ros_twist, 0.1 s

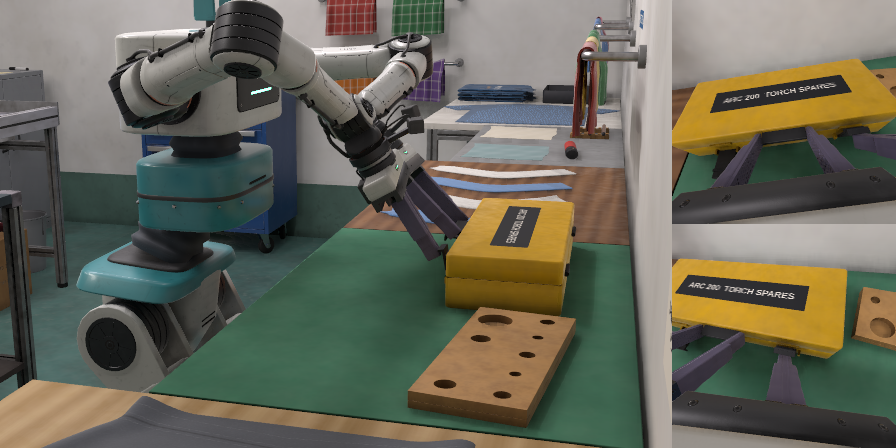R 475 -95 868, 48 22 -85, 11 -98 -18, 0. L 492 38 882, 71 1 -70, 1 -100 0, 80. Base. Camera 744 -1543 1265, -28 93 -23, 96 28 -1

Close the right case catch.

right_twist: {linear: {x: 0.027, y: 0.000, z: 0.012}, angular: {x: 0.00, y: 0.00, z: 0.00}}
right_gripper: {position: 0.003}
left_twist: {linear: {x: 0.000, y: 0.000, z: 0.000}, angular: {x: 0.00, y: 0.00, z: 0.00}}
left_gripper: {position: 0.076}
cmd_vel: {linear: {x: 0.000, y: 0.000}, angular: {z: 0.00}}
